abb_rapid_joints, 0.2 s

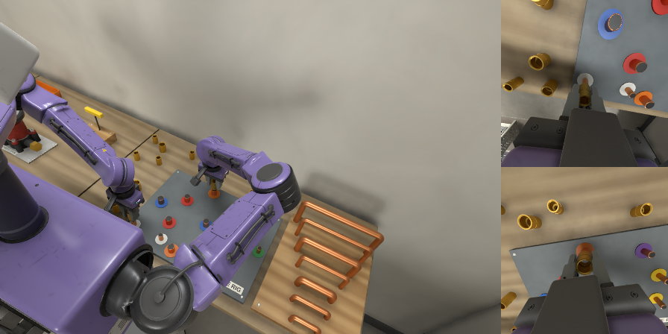R joints 104 21 56 90 -67 -67 85, 552 -85 932, 17 0 -98, -1 -100 0, 29. L joints 102 35 60 134 -77 -79 121, 304 87 932, 0 0 -100, 0 -100 0, 21. Torso joints 825. Base. Camera -39 -369 1741, 66 18 -73, 40 -91 14
T_ROB_R: MoveAbsJ [103.9,21.4,55.5,89.8,-67.3,-67.1,84.7], vmax, fine, tool0;
T_ROB_R: g_MoveTo 28.6;
T_ROB_L: MoveAbsJ [101.8,35.3,60.0,134.3,-76.8,-79.3,121.1], vmax, fine, tool0;
T_ROB_L: g_MoveTo 21.0;
Set_torso [824.6];
Set_base [0.0,0.0,0.0];

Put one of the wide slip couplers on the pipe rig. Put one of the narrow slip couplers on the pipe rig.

T_ROB_R: MoveAbsJ [103.6,21.3,55.4,89.5,-67.6,-66.8,84.7], vmax, fine, tool0;
T_ROB_R: g_MoveTo 0.0;
T_ROB_L: MoveAbsJ [101.4,35.0,59.8,134.0,-77.4,-79.0,121.2], vmax, fine, tool0;
T_ROB_L: g_MoveTo 0.1;
